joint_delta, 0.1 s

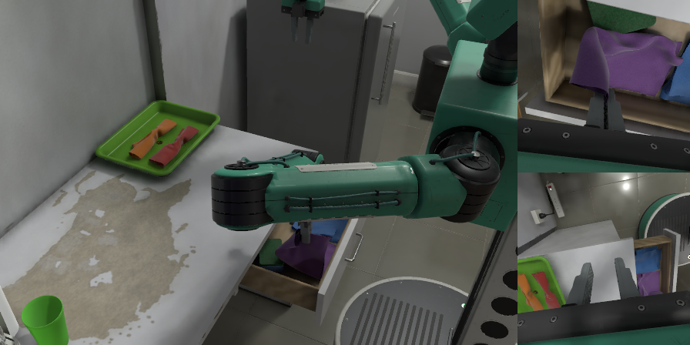R joints 129 47 -116 99 -64 91 -43, 569 -277 1072, -1 0 -100, -100 2 1, 30. L joints 97 37 -124 129 83 -69 91, 375 163 753, -12 9 -99, 0 -100 -9, 2. Torso joints 537. Base. Camera 124 1059 1692, 31 -72 -62, -92 -40 1

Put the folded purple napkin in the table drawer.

L485458500478499486524501 B500500500
